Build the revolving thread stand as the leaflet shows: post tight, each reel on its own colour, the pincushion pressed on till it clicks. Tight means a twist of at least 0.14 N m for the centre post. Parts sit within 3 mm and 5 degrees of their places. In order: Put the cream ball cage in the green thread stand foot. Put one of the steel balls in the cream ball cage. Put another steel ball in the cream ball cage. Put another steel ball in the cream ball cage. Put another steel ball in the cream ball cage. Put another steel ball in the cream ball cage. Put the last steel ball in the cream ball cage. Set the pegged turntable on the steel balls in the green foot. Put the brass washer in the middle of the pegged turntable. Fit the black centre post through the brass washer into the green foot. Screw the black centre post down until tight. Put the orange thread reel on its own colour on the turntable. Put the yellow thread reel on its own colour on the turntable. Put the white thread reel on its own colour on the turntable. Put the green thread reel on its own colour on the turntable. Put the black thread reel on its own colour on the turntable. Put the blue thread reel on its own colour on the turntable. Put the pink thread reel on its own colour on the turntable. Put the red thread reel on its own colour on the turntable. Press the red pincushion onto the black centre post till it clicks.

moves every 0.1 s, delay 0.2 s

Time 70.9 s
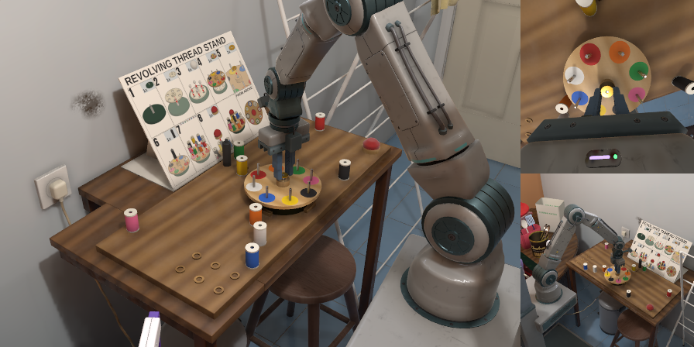C533 R513679527500600500582500558021e539560469

R500503501
R500504500
R500504500
R500505500
R500506500
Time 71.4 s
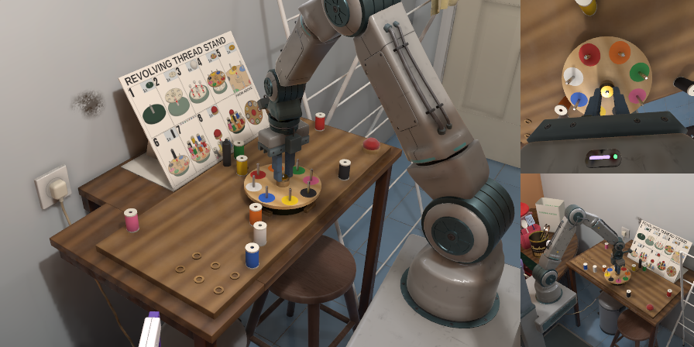C533 R513680527500600500581500558021e539560469

hold
R500507500
R500506500
R500506499500500499500
R500505499
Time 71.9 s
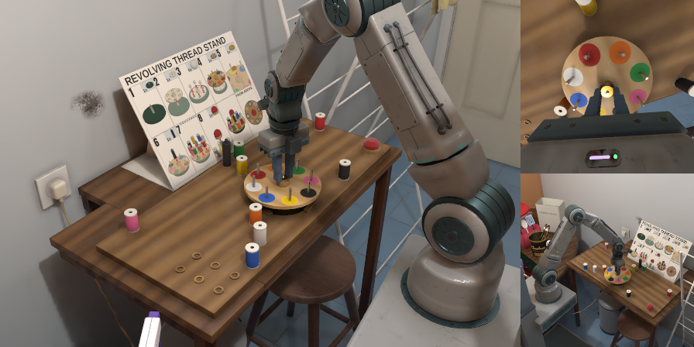C533 R513681527500600500581500558021e539561470

hold
R500500500500500500500
hold
hold
hold
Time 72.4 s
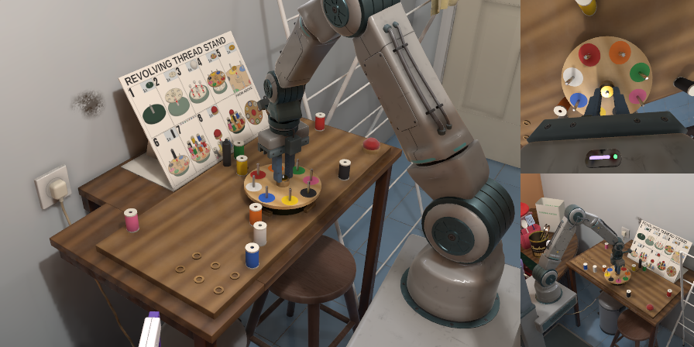C533 R513681527500600501581499558021e539560469

hold
R500500501500500500510
hold
hold
R498494502
R494485506500500500507
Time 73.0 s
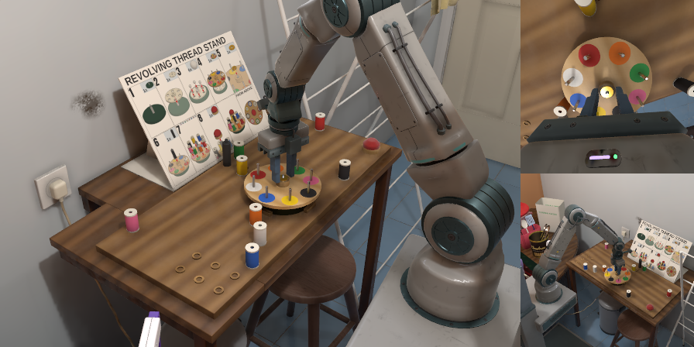C533 R513681527500600501581499558031e539560469

R486481515500505500500
R477482525500512500500
R474488529500516500500
R475493527500518500500
R477496525500519500500
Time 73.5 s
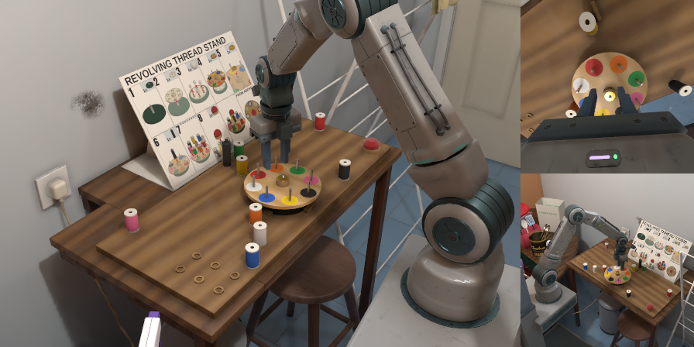C533 R507673533500600501586499551038e537562470

R477497524500519500500
R478498524501518500500
R479499524501518501500
R478500524500519501500
R477501526500519500500
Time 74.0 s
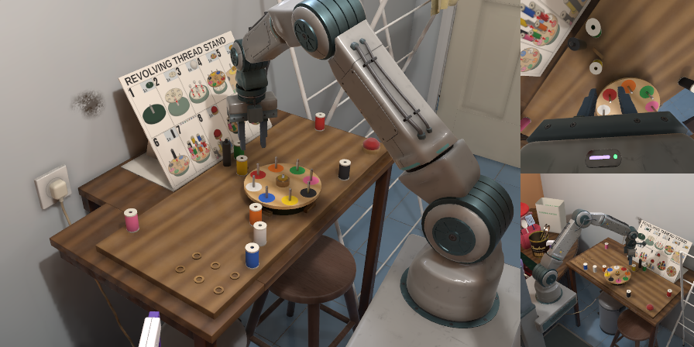C533 R494671547501600500598499518038e527573476

R476502527501517500500
R476503527501516501500
R481506521500512501500
R488508513500506500500
R494506506
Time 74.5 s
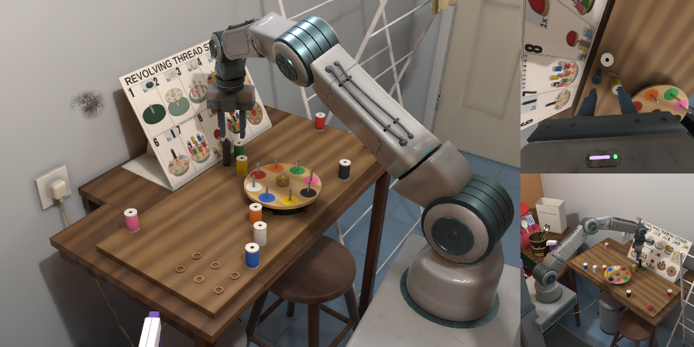C533 R481671561501600500599499485038e521590486

hold
hold
hold
hold
R500499499500496501500
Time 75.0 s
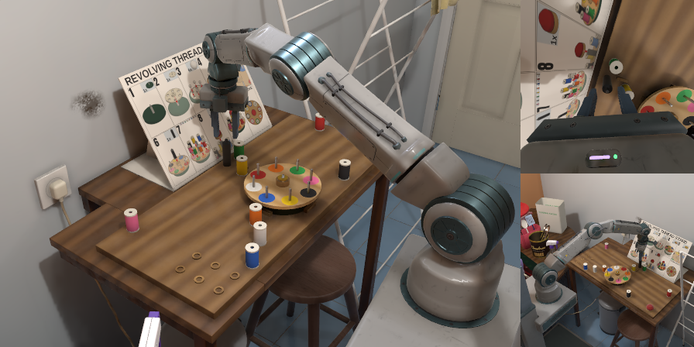C533 R478674564501600500598499479038e520596490

R500499499500492501500
R501500499500493500500
hold
hold
hold
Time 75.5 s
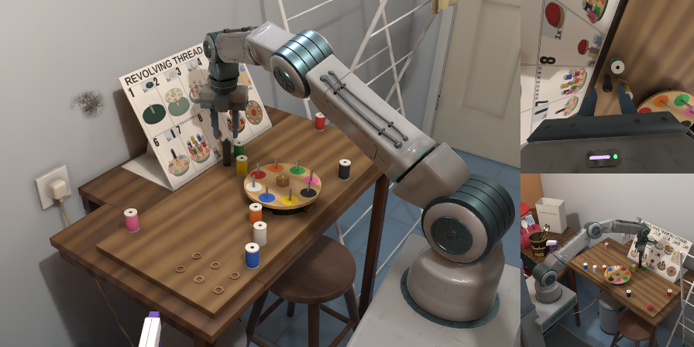C533 R478673564500600500599500487038e520595489

hold
R500508499
R500516499
R500522499
R500523500
R500518500
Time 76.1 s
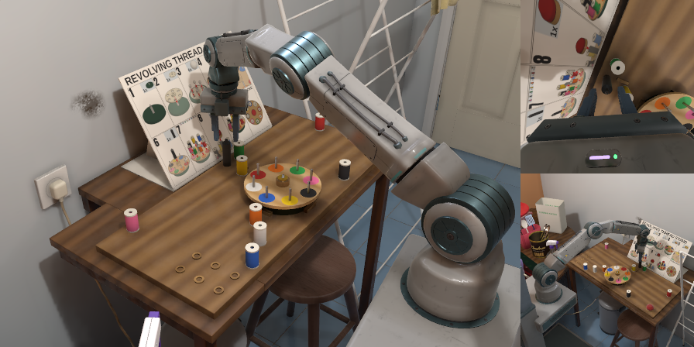C533 R478677564500600500599500488038e519596490

R500512500
R500506500
hold
hold
R500499500500500500462
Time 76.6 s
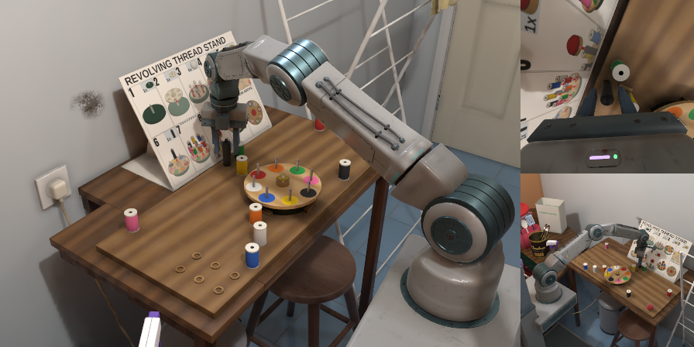C533 R478685564500600500599500488038e518600491

hold
hold
hold
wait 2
R500491499
R502480497500499500500
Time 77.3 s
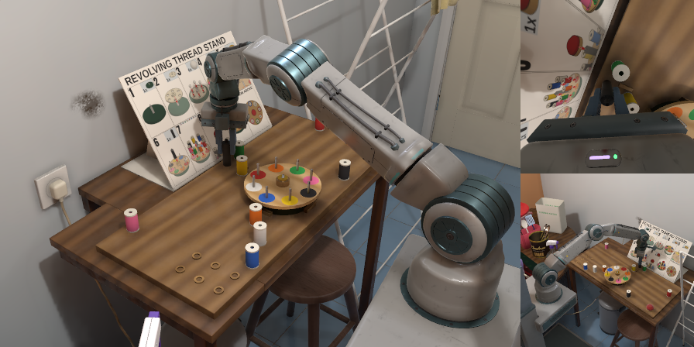C533 R478685564500600500599500488021e518600491

R508469491500495500500
R515464484500490500500
R522467477500486500500
R526475473500483500500
R527483471499482500500e515462475
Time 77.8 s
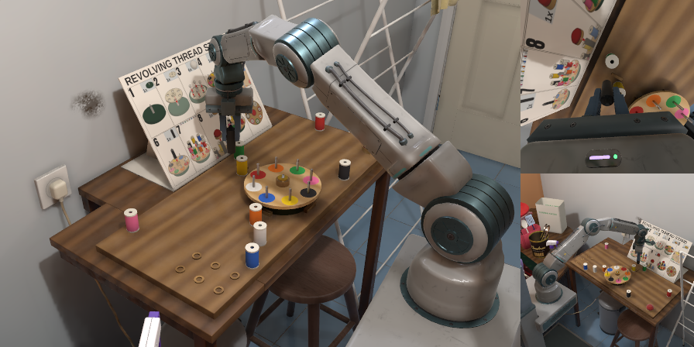C533 R482672559499600500600501498021e521589486

R527487471499482499500e515467477
R527491471500482499500
R527494471500482499500
R529496470499483500500
R529498469499483500500
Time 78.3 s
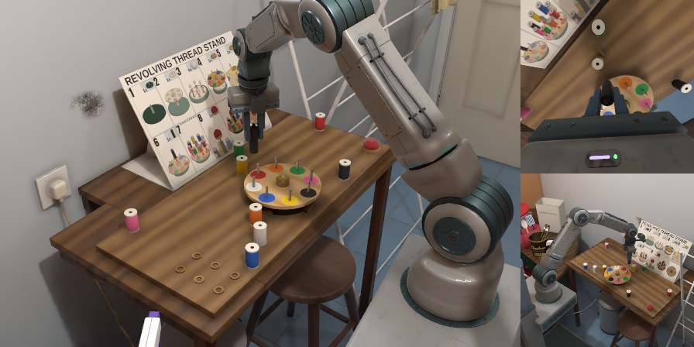C533 R497664543500600501595500532021e531568473

R528503470499485500500
R524508474500488499500
R515511483500492499500
R507510491499496500500
R503507498
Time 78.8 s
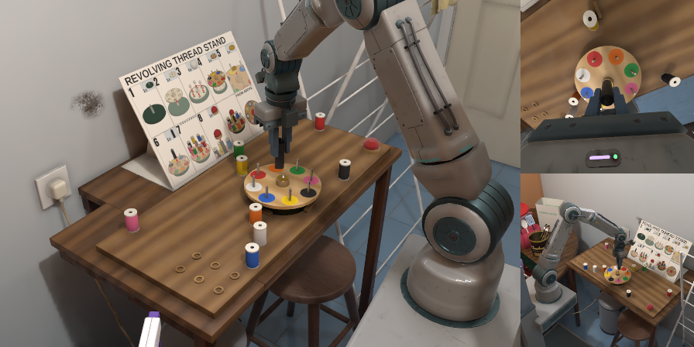C533 R511665529500600500584500555021e542556464

R501503500500500500500
hold
hold
hold
hold
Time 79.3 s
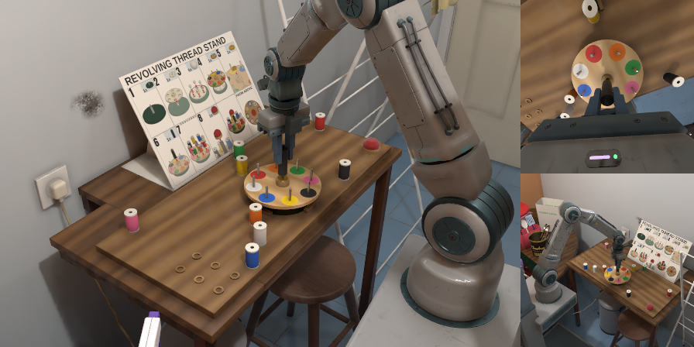C533 R513668527500600500581500558021e543556464

R500500501
R499501502
R499502503
R499502503
R499502502
R499503501
R500504500
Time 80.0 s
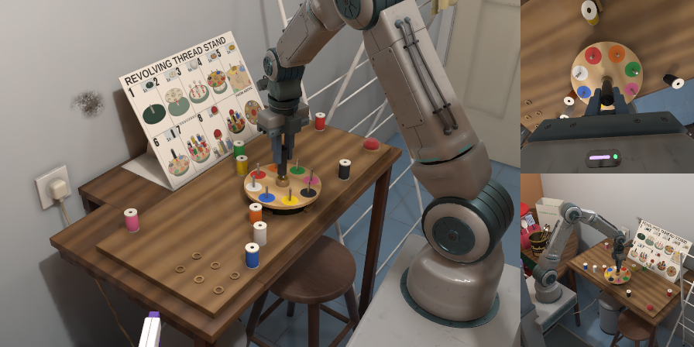C533 R512669528500600500582500558021e542556465

R500500500
hold
hold
hold
hold
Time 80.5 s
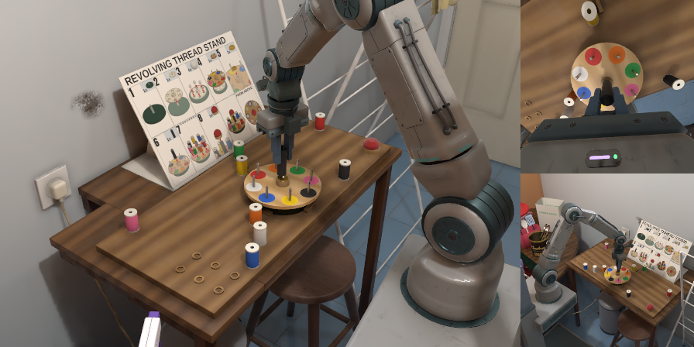C533 R512669528500600500582500558021e542557466

hold
R500500500500521500500
R500501500500543500500
R499501500501550500500
R500501500501551500500
R500502500500551500500
R500502500500551500500
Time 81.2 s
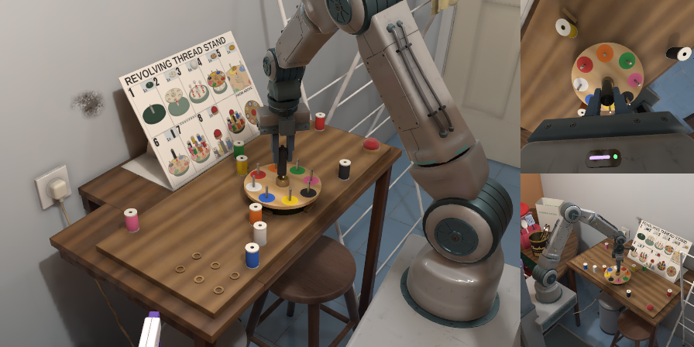C533 R512669528500600500599500511021e538558463

R500502500500551500500
R500502499501551500500
R500502500501551500500
R500502500501551500500
R500502500500551500500
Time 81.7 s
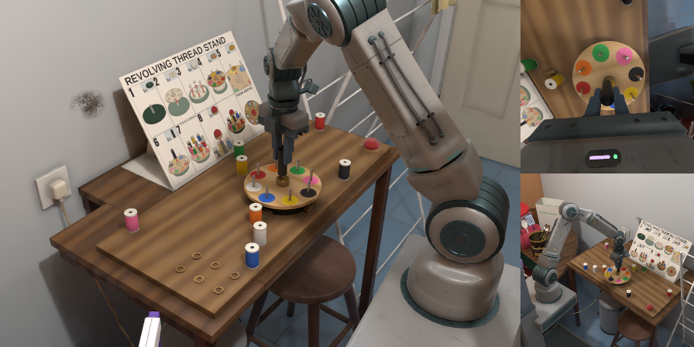C533 R512669528500600500566500425021e531560459

R500502500500551500500e480512490
R499502500501552500500
R499502500501552500500
R500502500501551500500
R500501500500547500500
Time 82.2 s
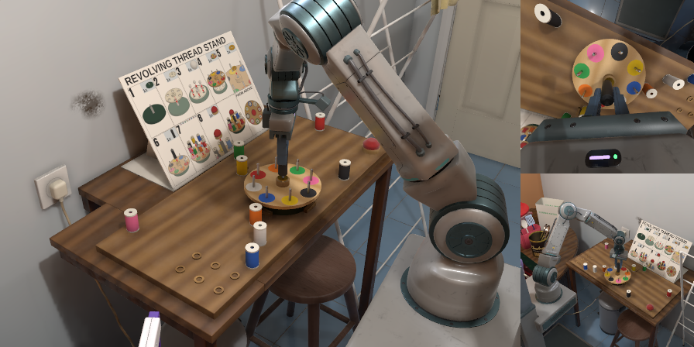C533 R512669528500600500475500403021e521566453

R500500500500529500500
R500499500500510500500
hold
R500499500500500500500
hold
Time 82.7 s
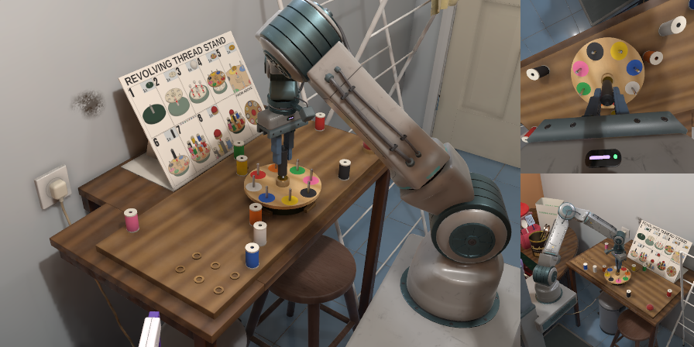C533 R512669528500600500421500438021e516570450

hold
R500499500
hold
R500499500
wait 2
R500499500
hold
R500499500
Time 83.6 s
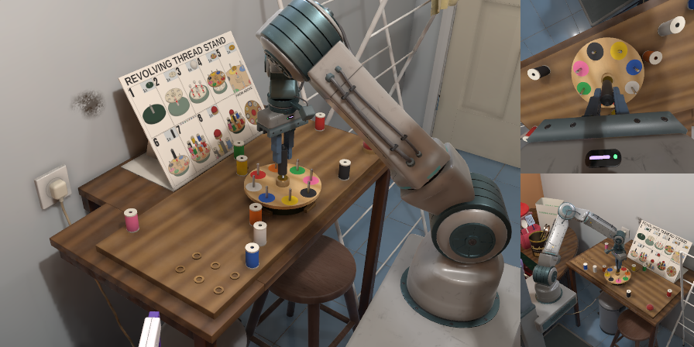C533 R512669528500600500421500438021e516570450

hold
hold
hold
R500499500
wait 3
R500499500
hold
hold
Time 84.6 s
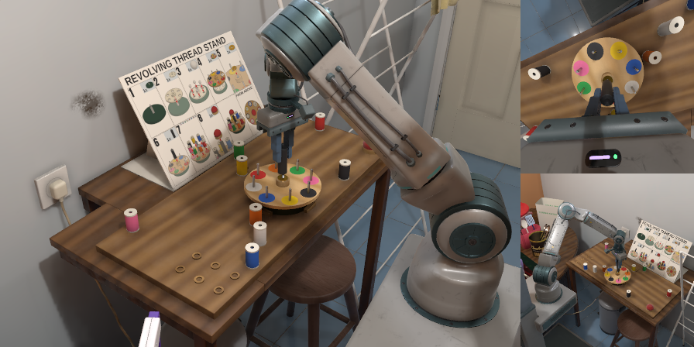C533 R512668528500600500421500438021e516570450

hold
R501499500
hold
R500499500
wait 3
R502500497
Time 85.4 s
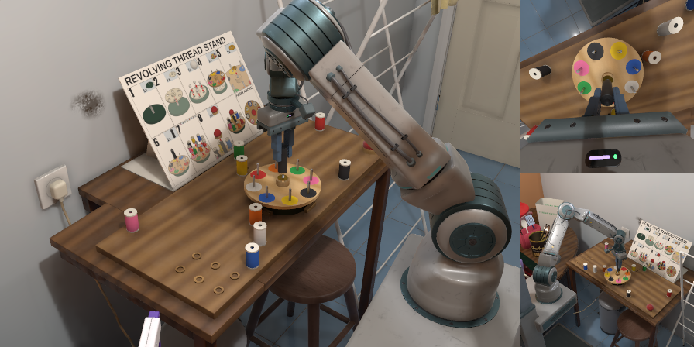C533 R512668528500600500421500438021e516570450

R503501495500497500500
R502501496500479500500
R501500499500459500500
R501500500500450500500
R500500500499449500500
R499500500499449500500
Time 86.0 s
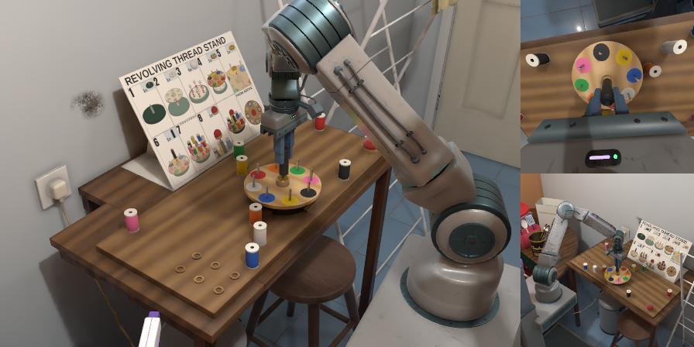C533 R513668527500600500444500417021e520566450

R500499501499449500500
R500499500500449501500
R500500500499450501500
R500500500499450500500e512495507
R500500500500449500500
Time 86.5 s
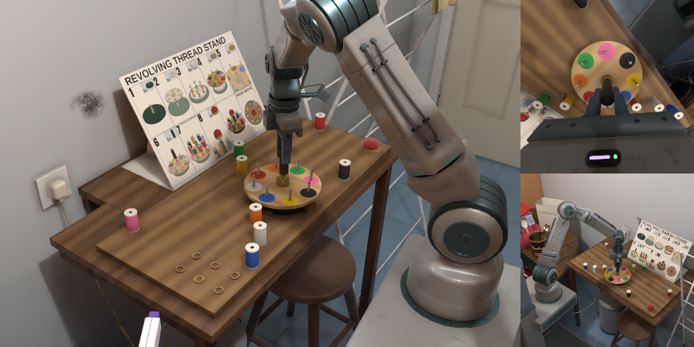C533 R513668527500600500537500407021e529560456

R500500500500449500500
R501499500500449500500
R500500500499449500500
R500500500499449500500
R500500500500449500500
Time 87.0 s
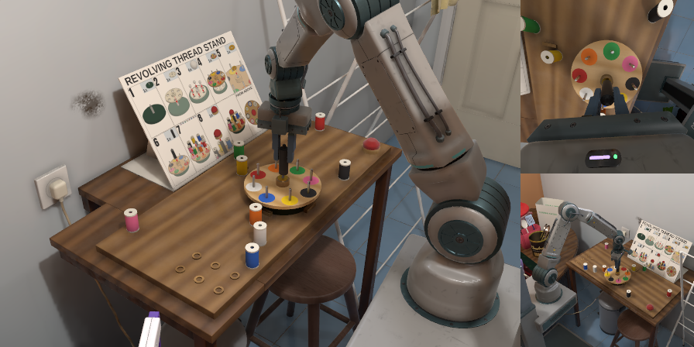C533 R513668527500600500597500477021e537557460

R500500500500452500500
R500499500500470500500
hold
hold
hold
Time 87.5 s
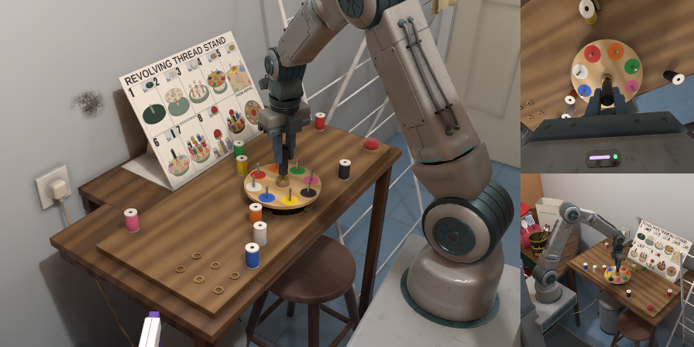C533 R513668527500600500582500557021e543555464

R500501500500500500500
hold
hold
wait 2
R500502500
R500503499
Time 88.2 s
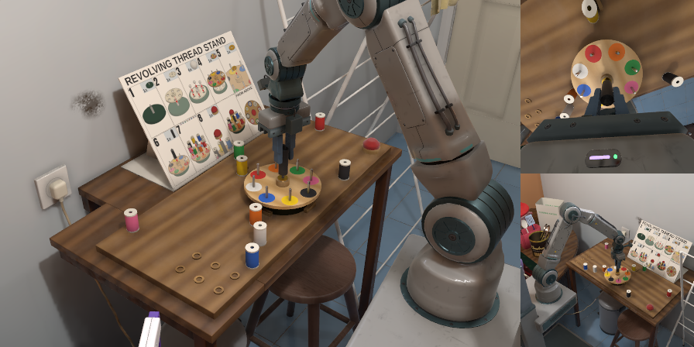C533 R513668527500600500581500558021e543556464

R500504499
R500504500
R500504500
R500500500
hold
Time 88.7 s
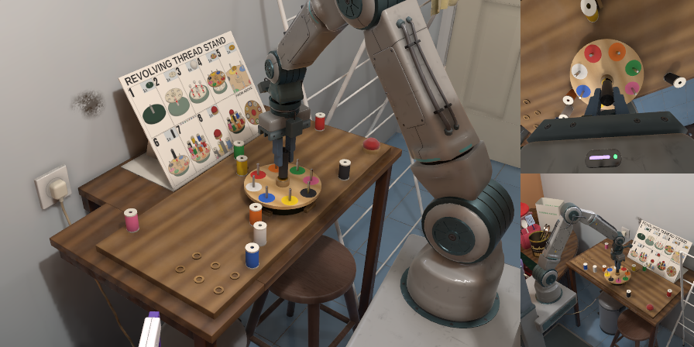C533 R513670527499600500582500558021e543556465

hold
hold
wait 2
R499500500500521499500
R499501500500543499500
R500501500500551499500
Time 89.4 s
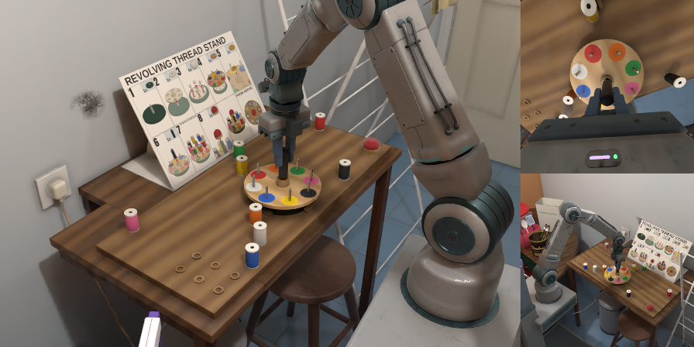C533 R513670527500600500584500555021e543556465

R500501500500551499500
R500501500500551499500
R500501500500551499500
R500501500500551499500
R501501500501551499500
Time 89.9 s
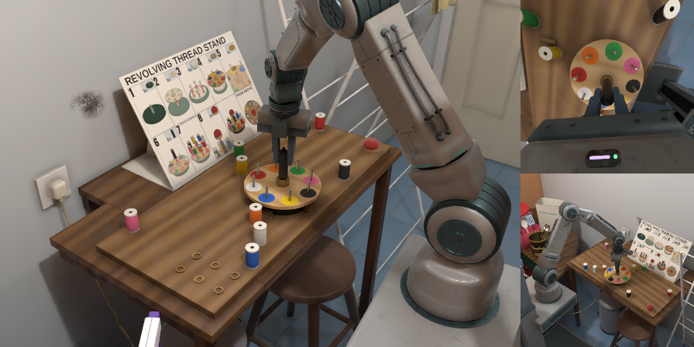C533 R513670527500600500593500464021e536558461

R501501500501551499500
R501501500500552499500
R501501500501552499500
R501501500501551499500
R501501500500551499500e479513489
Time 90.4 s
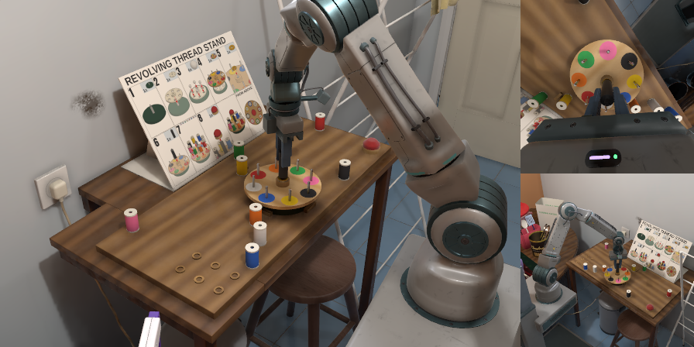C533 R513670527499600500523500403021e529561456

R501501500501551499500
R501501500501551499500
R501501500500548499500
R501499500500530499500
R501498500
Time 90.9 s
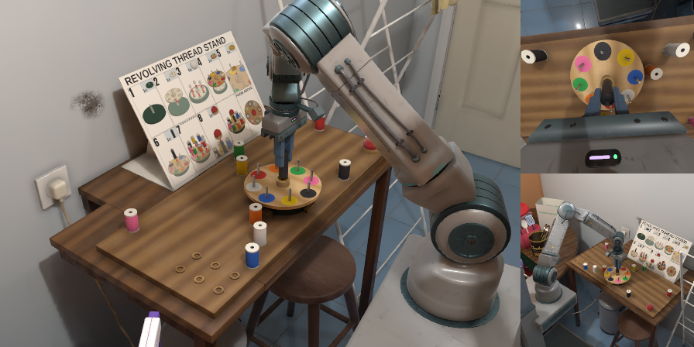C533 R513670527499600500433499426021e519567451

hold
hold
R501499500500500499510
R501499500500500499509
hold
R499501500500496499500
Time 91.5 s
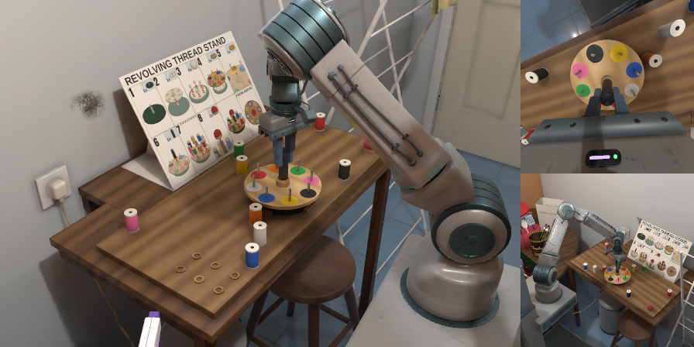C533 R513670527499600500421499438029e516569450

R499501500500477499500
R500500500500456500500
R501500500499447501500
R501500500499446500500
R500500500500445500500
